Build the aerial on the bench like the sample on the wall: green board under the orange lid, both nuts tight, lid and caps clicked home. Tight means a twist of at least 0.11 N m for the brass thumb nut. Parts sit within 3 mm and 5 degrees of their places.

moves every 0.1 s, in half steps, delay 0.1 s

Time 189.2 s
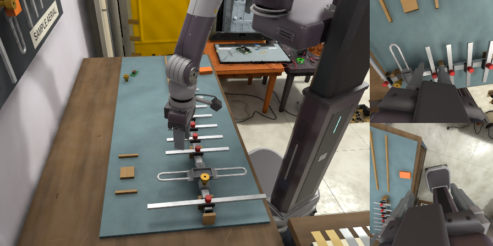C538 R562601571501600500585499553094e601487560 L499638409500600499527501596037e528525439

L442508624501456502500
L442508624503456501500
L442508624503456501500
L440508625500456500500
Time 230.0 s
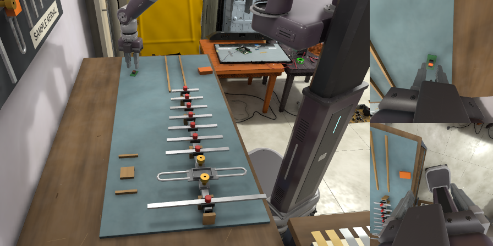C538 R562601571501600500585499553094e601487560 L446651547500600500402500521026e500557524

L505496497
hold
L505496497
hold
hold
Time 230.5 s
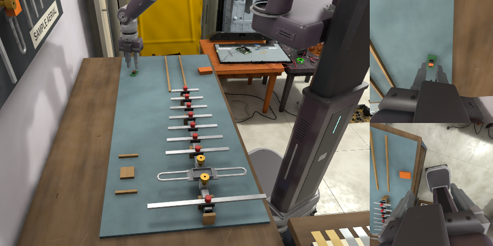C538 R562601571501600500585499553094e601487560 L446651547500600501402500521026e500556524

hold
L504508498
L505520497
L507526496
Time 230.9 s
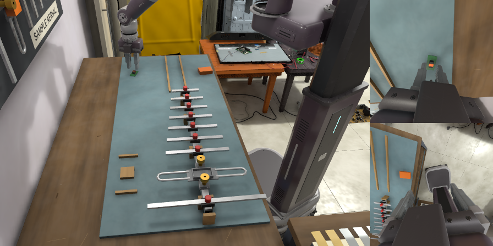C538 R562601571501600500585499553094e601487560 L446653547500600500402500521026e500557524

L504522498
L504514498
L503506501500500500474
hold
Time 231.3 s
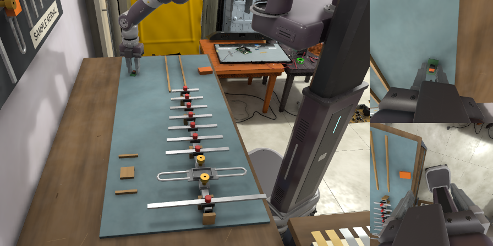C538 R562601571501600500585499553094e601487560 L447657547500600500402500521024e501563524

hold
hold
L504498498
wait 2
L504496498
L504492498
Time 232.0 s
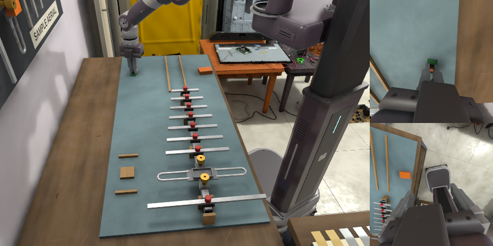C538 R562601571501600500585499553094e601487560 L447657547500600500402500521010e501564524

L505478493
L508462482500502500500
L524460451500510500500
L540468418500518500500
